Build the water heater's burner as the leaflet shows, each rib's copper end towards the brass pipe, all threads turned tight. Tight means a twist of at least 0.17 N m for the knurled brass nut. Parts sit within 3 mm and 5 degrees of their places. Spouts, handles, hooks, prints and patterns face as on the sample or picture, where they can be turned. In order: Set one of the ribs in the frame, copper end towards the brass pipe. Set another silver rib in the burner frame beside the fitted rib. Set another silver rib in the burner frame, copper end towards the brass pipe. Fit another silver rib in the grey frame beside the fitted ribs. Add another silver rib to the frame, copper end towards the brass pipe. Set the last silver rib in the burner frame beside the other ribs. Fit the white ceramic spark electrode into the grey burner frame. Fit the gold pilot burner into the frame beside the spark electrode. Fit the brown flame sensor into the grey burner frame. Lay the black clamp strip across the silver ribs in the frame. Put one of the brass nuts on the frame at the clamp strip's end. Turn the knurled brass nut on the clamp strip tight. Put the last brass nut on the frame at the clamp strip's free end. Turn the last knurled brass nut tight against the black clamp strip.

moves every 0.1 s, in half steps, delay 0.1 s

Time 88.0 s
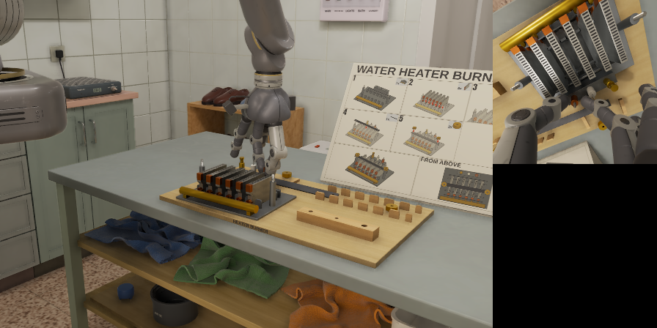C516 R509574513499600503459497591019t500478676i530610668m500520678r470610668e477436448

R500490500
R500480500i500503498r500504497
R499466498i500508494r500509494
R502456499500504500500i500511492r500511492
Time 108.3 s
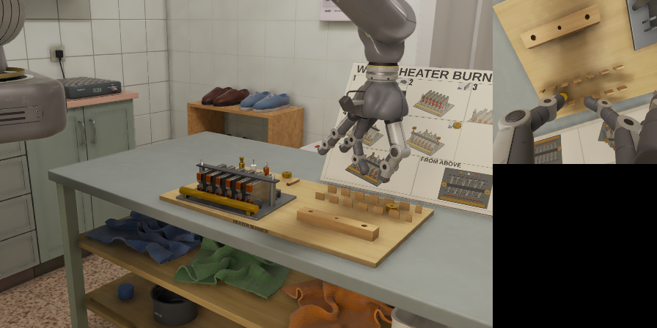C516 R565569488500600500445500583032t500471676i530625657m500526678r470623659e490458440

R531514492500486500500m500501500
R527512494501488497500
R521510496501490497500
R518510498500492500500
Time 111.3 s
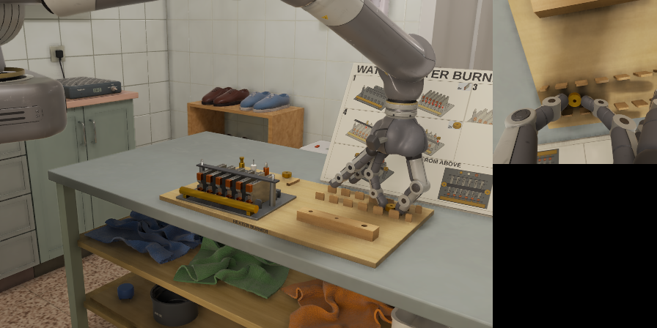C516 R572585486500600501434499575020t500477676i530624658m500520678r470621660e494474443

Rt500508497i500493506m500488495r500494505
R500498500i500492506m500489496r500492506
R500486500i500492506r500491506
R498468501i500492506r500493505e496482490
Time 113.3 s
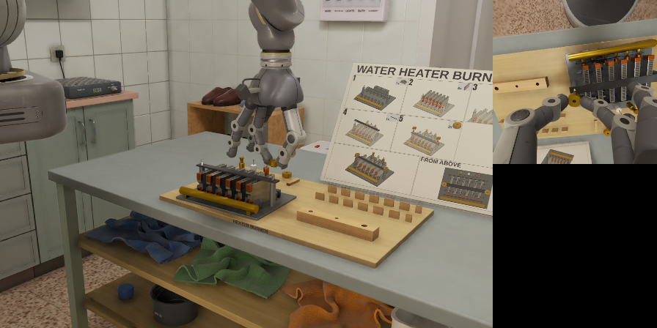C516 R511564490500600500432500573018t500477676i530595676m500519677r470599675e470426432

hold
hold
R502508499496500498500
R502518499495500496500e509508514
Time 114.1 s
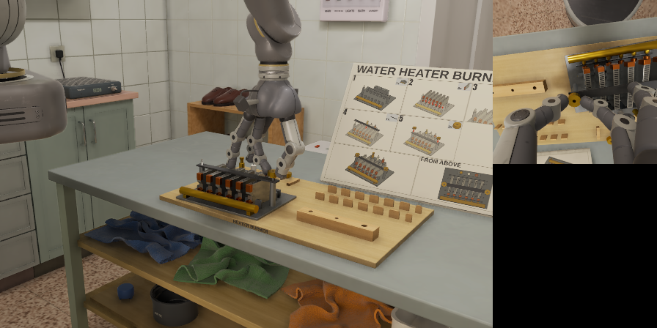C516 R512569490501600498432503573018t500477676i530595676m500519677r470599675e472429434

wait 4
R501498502
hold
hold
R500498500503530501500m500491498r500498500
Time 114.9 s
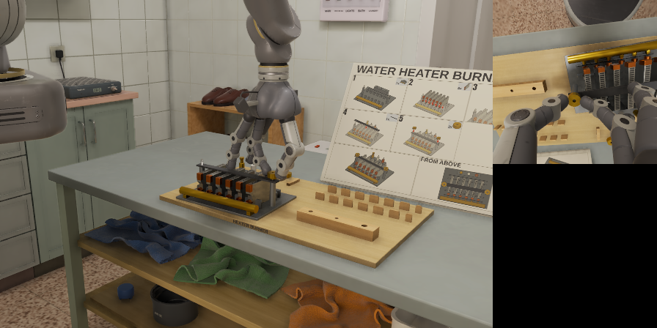C516 R512569490501600498434502575018t500477676i530595676m500519677r470598675e472429434

R500498500504564502500t500506498m500493498
R500500500504584502500t500505498i500501500m500494498
R500500500503596501500t500504499i500504498m500495498r500502499
R500498500500602500500i500506497m500496499r500505498e487488525
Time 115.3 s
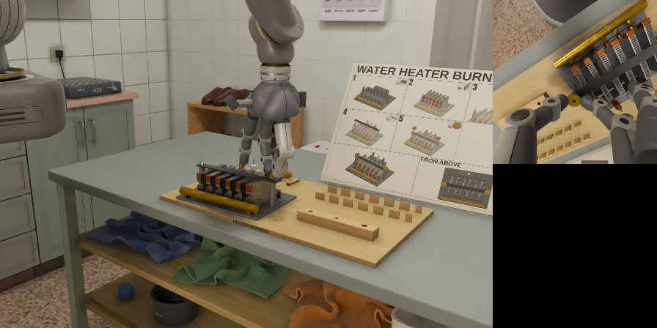C516 R512569490500600500486500599019t500477676i530597675m500519678r470597675e470427438

R498500501500604500500t500504499i500507496r500507496
R500500500500604500500t500504499i500508496m500497499r500508496
R500498500500602500500t500503499i500507496r500507496
R500500500500602500500i500506497r500506497
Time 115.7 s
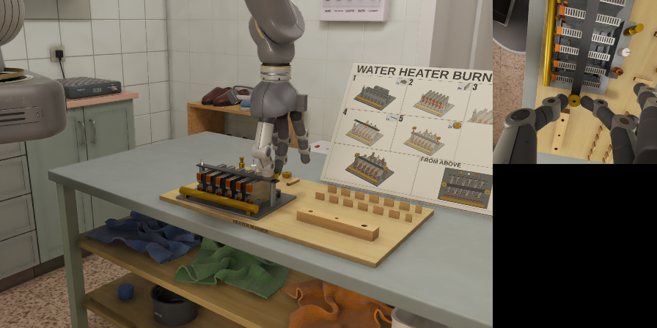C516 R512569490500600500562500578019t500477676i530605671m500519678r470605671e467424444

R500500500500602500500i500505497r500505497
R500500500500602500500e488492526
R500500500500602500500i500502498r500503498
R500500500500602500500i500502499
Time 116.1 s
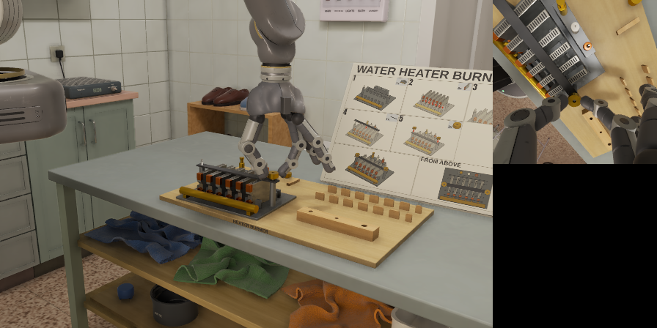C516 R512569490500600500600500500020t500477676i530610668m500520678r470611668e464422451

R498500501500602500500i500502499
R500500500500602500500r500501499
R500500500500602500500r500501499
R499500498500602500500
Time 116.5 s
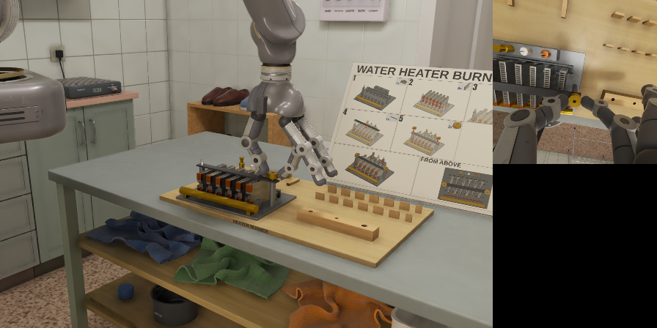C516 R512569490499600500576501435020t500477676i530612667m500520678r470611667e460421459

R499500498499602498500e483498530
R498500501499602498500
R498500501500602500500
R498500501500602500500
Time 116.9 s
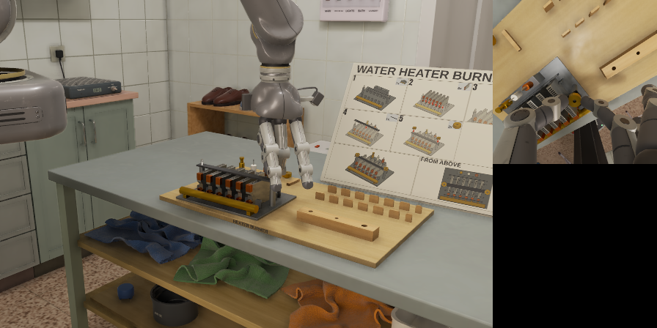C516 R512569490500600500496500400020t500477676i530612667m500520678r470612667e457421466

R498500501500600500500
R498500501500602500500
R498500501500600500500t500502499m500497499r500501500
R498500501498588501500t500501500m500499500r500501500e484506531
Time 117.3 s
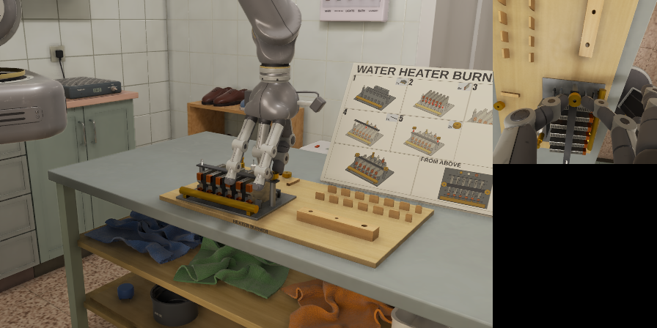C516 R512569490500600501433501426020t500477676i530612667m500520678r470613666e452422475

R500500500498572501500t500499500m500501500r500499500
R500500500499540498500t500498500m500502500
R500500500499512498500t500496500m500504500
R499500498t500495500m500504500
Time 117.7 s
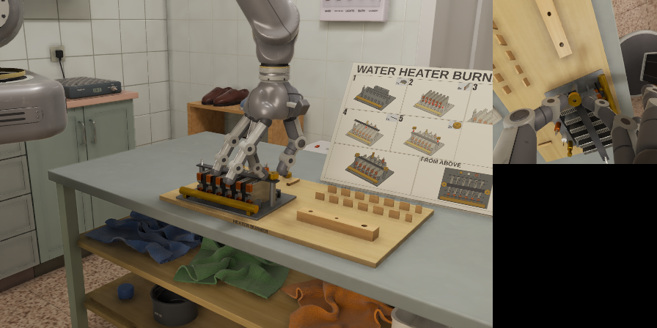C516 R512569490500600500412500453024t500475676i530612667m500522678r470611667e450423479

Ri500502499m500505500r500502499
R500500500t500498500i500507495m500503500r500507496
Ri500509493r500508495
R500500500500482500500i500507494r500509493
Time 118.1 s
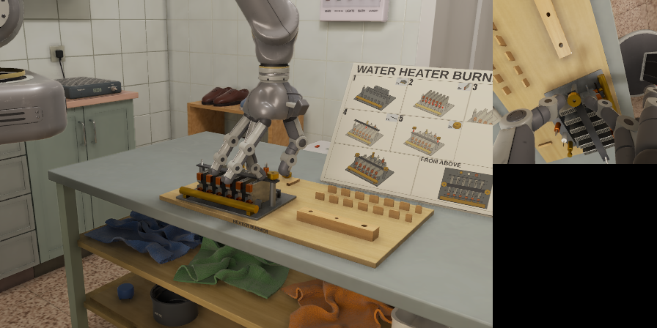C516 R511569490500600500412500453032t500472676i530618663m500527679r470618663e450423479

R500500500500450500500i500506495r500506495
R502500499500420500500i500504496r500505496
R502500499501400502500
R502500499501390502500
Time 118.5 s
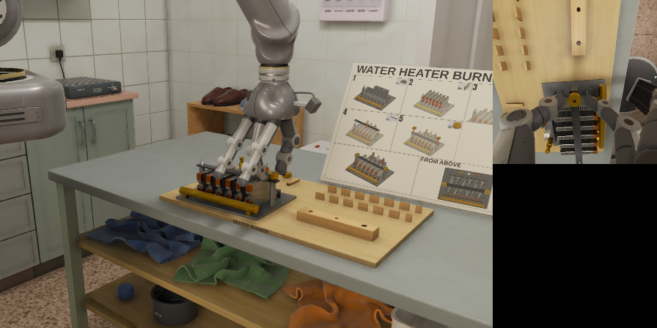C516 R512569490500600500461500408032t500472676i530624658m500527679r470625657e453422473

R502500499500388500500e523494454
R500498500500390500500
R500498500500390500500
R500500500501390502500
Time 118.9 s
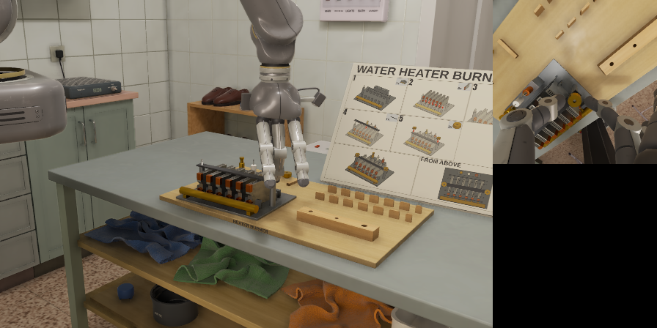C516 R512569490500600500536500407032t500472676i530624657m500527679r470624658e458421464

R500500500501390502500
R500500500500388500500
R500500500500388500500e521506458
R501500502501390502500
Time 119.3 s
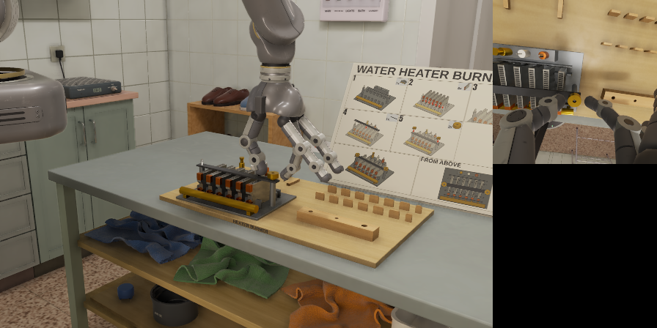C516 R512569490500600500595500468032t500472676i530624657m500527679r470624658e462422455

R500500500501390502500
R500500500500390500500
R499500503500390500500
R498500501500388500500
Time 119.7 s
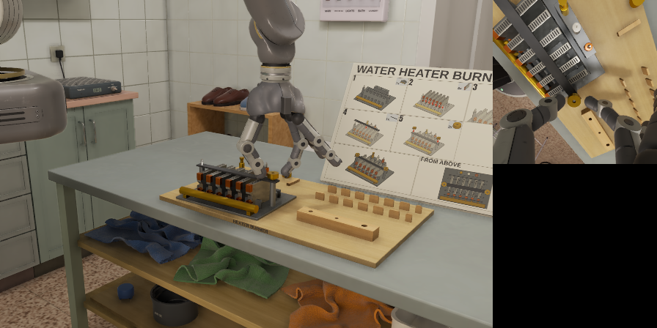C516 R512569490500600500580500560032t500472676i530624657m500527679r470624658e466423448

R500502500500388500500
R500500500500390500500e519514462
R500500500500394500500
R499500498500396500500
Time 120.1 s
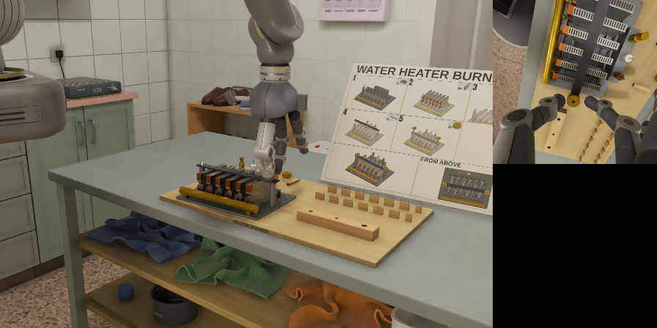C516 R512569490500600500517500599032t500472676i530624657m500527679r470624658e470426440

R497500499498394501500
R498500501498398501500t500505500m500494500
R500500500500410500500
R500500500500432500500t500505500m500494499
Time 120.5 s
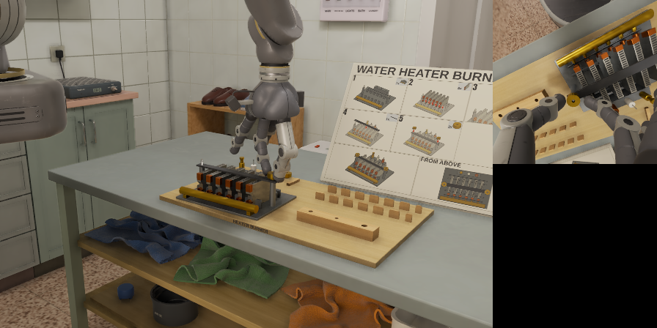C516 R512569490500600500438500578024t500475676i530624657m500522679r470624658e472429434

R499500498500466500500t500505500m500494499e508510486
R501500502t500499500m500494500
Rt500499500m500499500
Rt500503499i500498502m500497499r500499501
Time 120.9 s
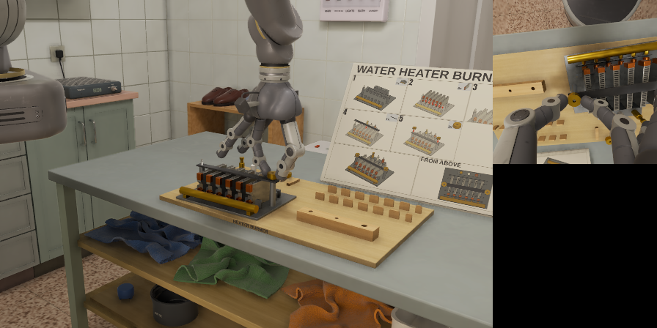C516 R512569490500600500431500573021t500475676i530624657m500519679r470624658e473430432

R500502500500514500500i500495504r500497503
R500502500500544500500t500505499i500494505m500497499r500496504
R501502502500574500500i500493505r500496503
R499502503500594500500i500495504r500497503
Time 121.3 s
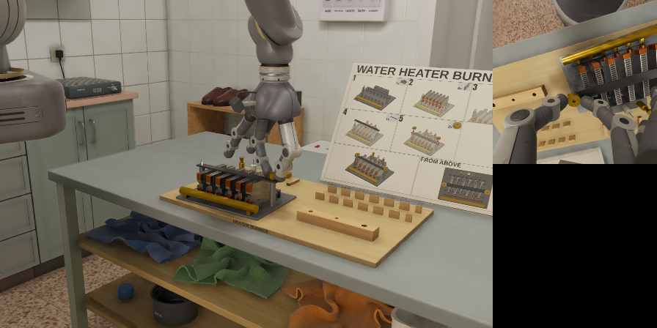C516 R512569490500600499467501594019t500476676i530617662m500519678r470618663e472429435

R498502501500602500500i500495504
R500502500500606500500
R501502502500608500500
R500500500500608500500e488490526
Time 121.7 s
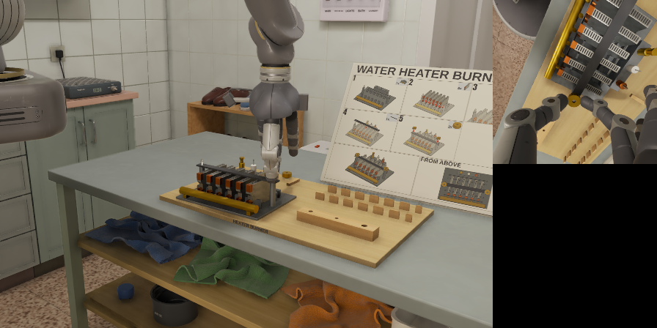C516 R512569490500600499538501593019t500476676i530614665m500519678r470618663e469426442

R500500500502610499500i500499501r500499501
R500502500502612499500
R498502501500612500500
R498502501500612500500
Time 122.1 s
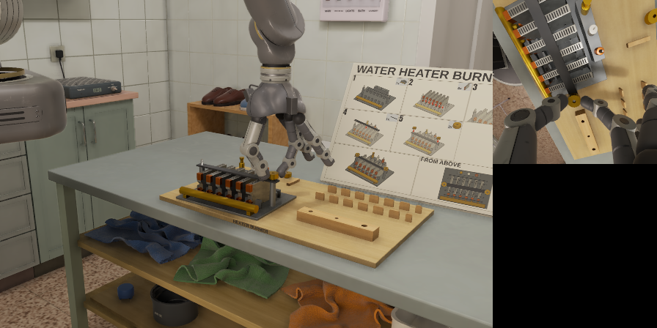C516 R512569490500600500595500531019t500476676i530613666m500519678r470618663e465423450

R500502500500610500500
R500500500500610500500
R498500501500612500500e484496531
R498502501500612500500
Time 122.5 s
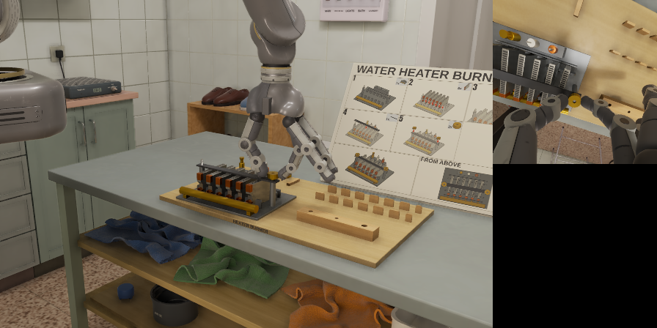C516 R512569490500600500585500447020t500477676i530613666m500520678r470617663e462422457

R499502498500612500500
R497502499500612500500
R498502501500610500500
R498502501499610498500
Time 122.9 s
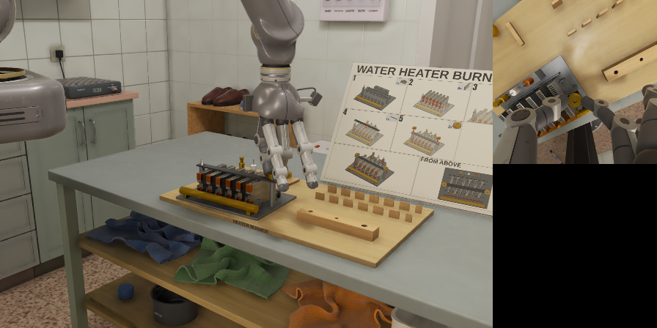C516 R512569490500600501503501400020t500477676i530613666m500520678r470617663e457421466

R498502501499610498500e481502538
R498502501500612500500
R497502499500608500500t500501500m500496499
R498502501500594500500m500499500
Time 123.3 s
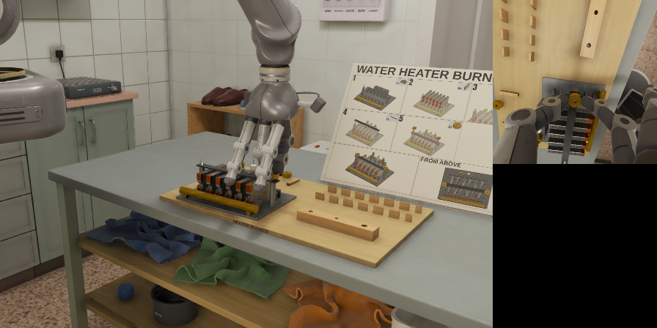C516 R512569490500600500427501431020t500477676i530613666m500520678r470617663e453422475

R498500501500566500500t500499500m500501500
R500500500500504500500t500498500m500503500
R500502500498444501500t500496500m500504500
R501500497498408501500t500495500i500501499m500505500e520494461
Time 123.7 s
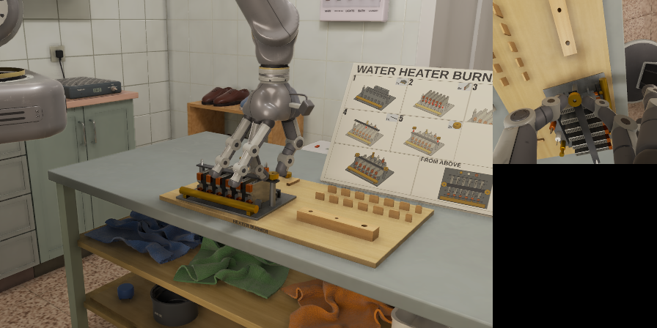C516 R511570490500600500435500424026t500474676i530613666m500524679r470617663e452422476

R502500499500392500500i500506496r500504497
R502500499502388499500i500509493r500505495
R500500500500388500500i500508493r500506495
R500498500500388500500i500505496
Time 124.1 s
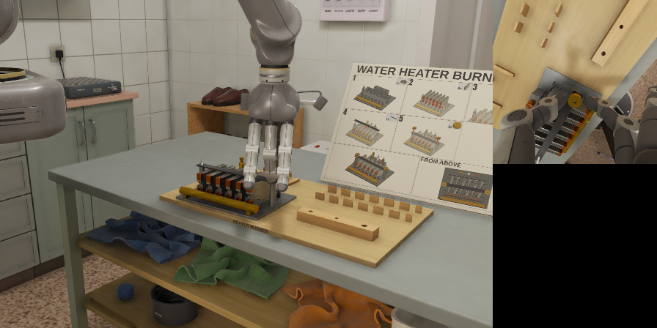C516 R512570490501600500517500401032t500471676i530619662m500527679r470620661e457421467

R501500502501390502500
R502500499501390502500r500503497
R500500500500390500500i500505496r500502498e523504457
R500500500500388500500r500502498
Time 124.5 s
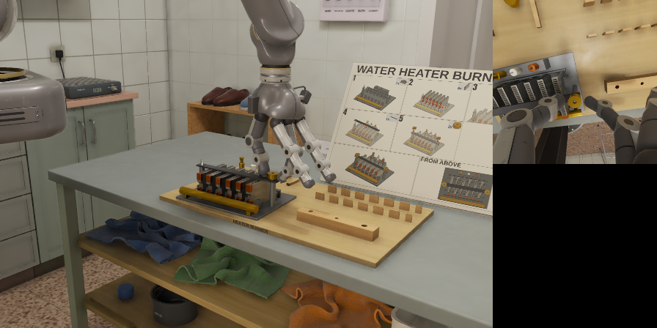C516 R512569490500600500586500449032t500471676i530623658m500527679r470622660e461422458

R500500500500388500500r500504496
R501500502500390500500i500501499
R499500503500390500500
R500500500500390500500
